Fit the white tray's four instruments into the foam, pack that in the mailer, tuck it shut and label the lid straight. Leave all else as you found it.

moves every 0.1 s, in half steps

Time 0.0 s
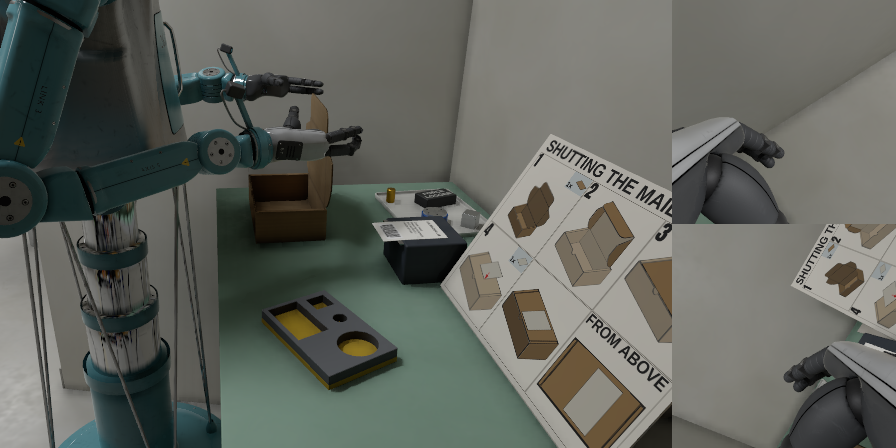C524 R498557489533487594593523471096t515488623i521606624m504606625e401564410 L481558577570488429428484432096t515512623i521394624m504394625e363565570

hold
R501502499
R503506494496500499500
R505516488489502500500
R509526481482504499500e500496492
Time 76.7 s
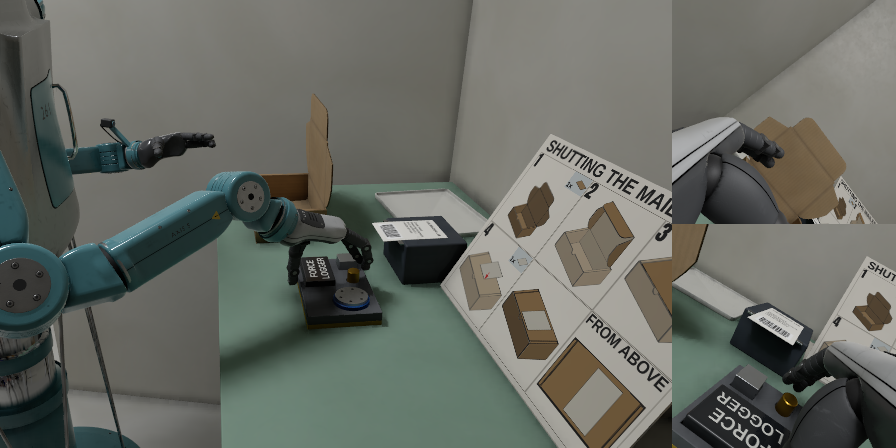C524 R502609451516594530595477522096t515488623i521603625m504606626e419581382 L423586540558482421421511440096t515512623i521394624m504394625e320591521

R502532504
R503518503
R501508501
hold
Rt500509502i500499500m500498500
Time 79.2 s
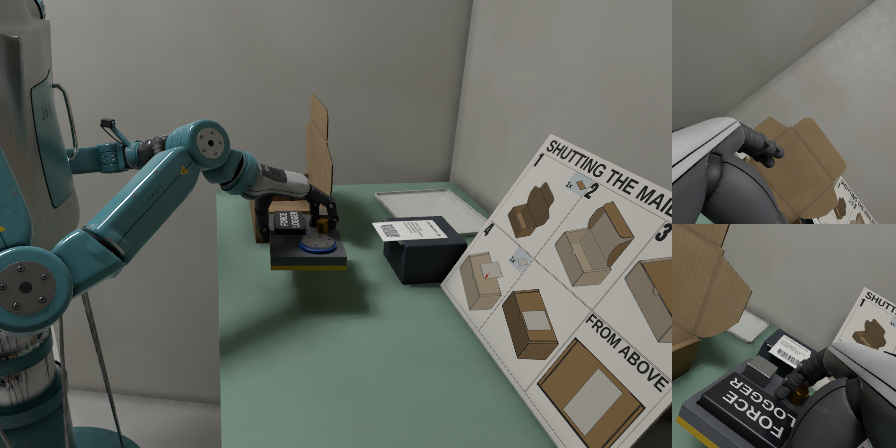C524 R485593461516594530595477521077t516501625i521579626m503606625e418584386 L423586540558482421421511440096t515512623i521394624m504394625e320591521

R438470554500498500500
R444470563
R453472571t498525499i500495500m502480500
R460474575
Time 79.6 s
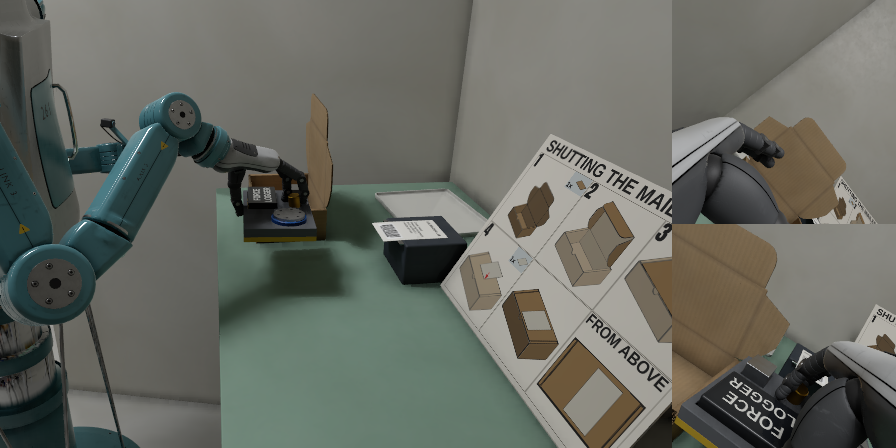C524 R475588472515594530595478522077t515501625i521579626m504606625e419588398 L423586540558482421421511440096t515512623i521394624m504394625e320591521

R470478579500498497500m501479500
R476482581t499526499i499498500m501478500e518500577
R483486585t500526499e524492571
R487490587501498499500e536480561
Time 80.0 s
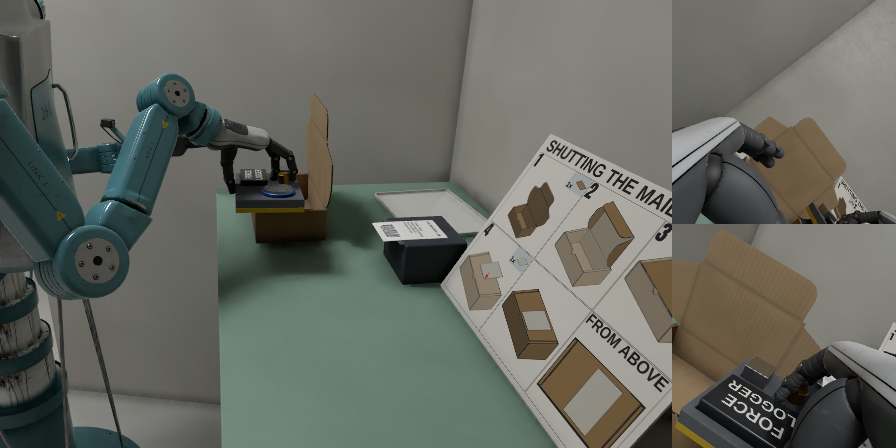C524 R468584491516594530595477523076t514501625i521576626m504607625e422588414 L423586540558482421421511440096t515512623i521394624m504394625e320591521

R496496586e546470554
R503502585e537472554
R509508585e518478560
R513512583500498500500e506482563
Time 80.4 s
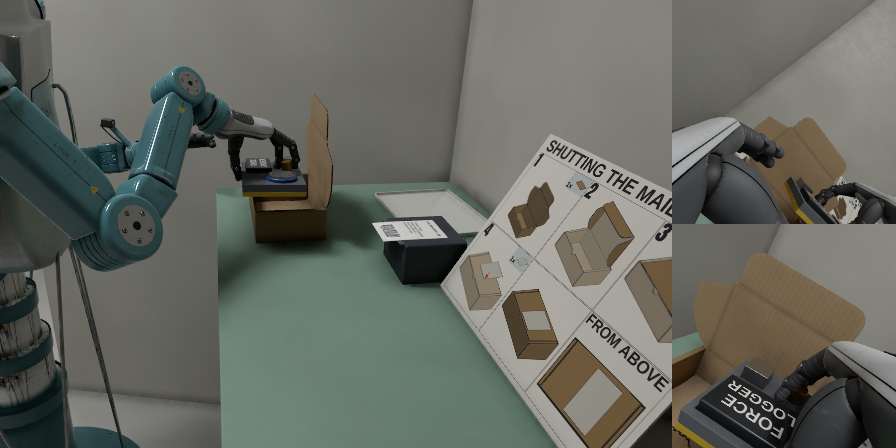C524 R469585510515594530595477523076t514501625i520576626m504607625e429583427 L423586540558482421421511440096t515512623i521394624m504394625e320591521

R516516580e502482559
R517520573e510476551
R519522553e518476528
R518522531e515486511
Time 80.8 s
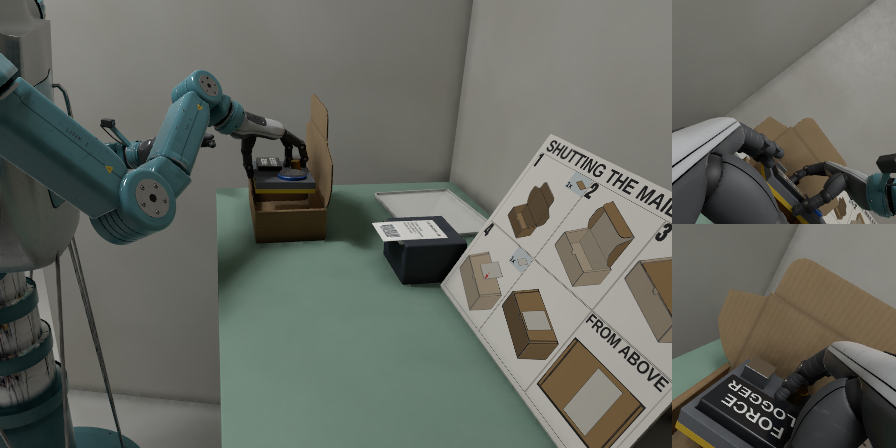C524 R472590525514595529595478524076t514501625i520576626m504607625e432578437 L423586540558482421421511440096t515512623i521394624m504394625e320591521

R512514511e506496503
Re500500497
hold
hold
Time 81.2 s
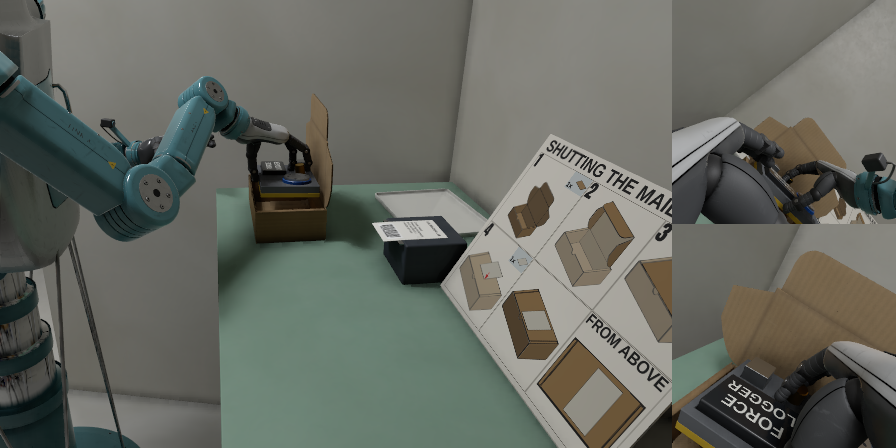C524 R474592527515594530594478524076t514501625i520576626m504607625e432577438 L423586540558482421421511440096t515512623i521394624m504394625e320591521

Rt501526499
R501500499504498498500
R499504499511496500500
R500514497514496500500
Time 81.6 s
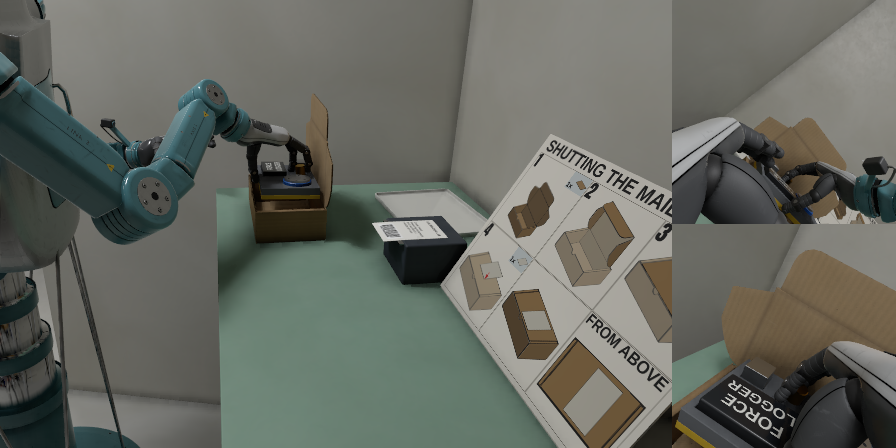C524 R474593527514594532594477525076t514501625i520576626m504607625e432578436 L423586540558482421421511440096t515512623i521394624m504394625e320591521

R501520499511498500500
R504526498
R504530501
R503534500
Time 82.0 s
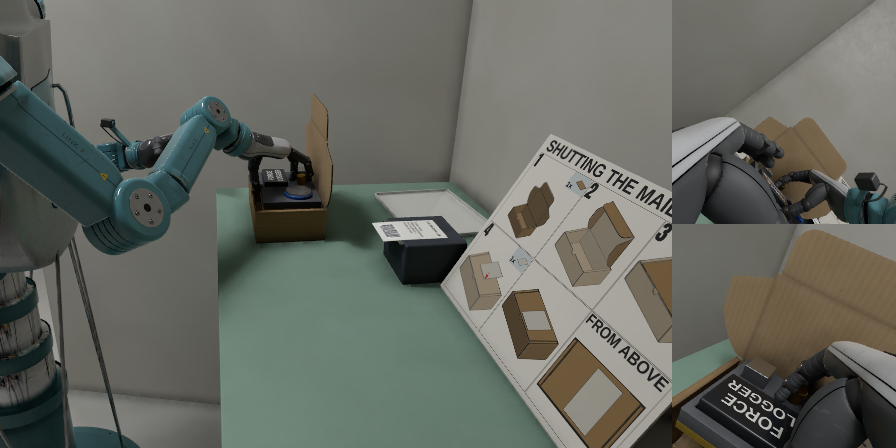C524 R475599527513592538594477524076t514501625i520576626m504607625e430581433 L423586540558482421421511440096t515512623i521394624m504394625e320591521

R500536500
R500536500
R500534500
R500526500
